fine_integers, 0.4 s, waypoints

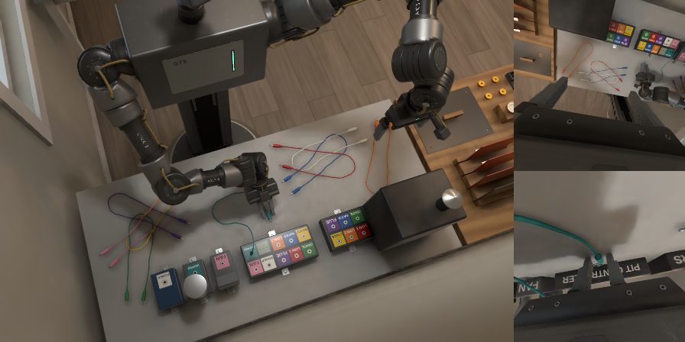R 464 88 17, 71 4 -71, -6 100 0, 26. L 463 419 506, 0 0 -100, 0 -100 0, 110. Base. Camera 779 -93 1489, -31 12 -94, 32 95 2
46435,8819,1673,-666,23551,288,2571,46348,41880,50623,31415,-3,7,11000,0,0,0

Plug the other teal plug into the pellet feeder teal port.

46451,8736,1646,-716,23552,303,0,46382,41827,50624,31419,-6,10,11000,-8,0,-1
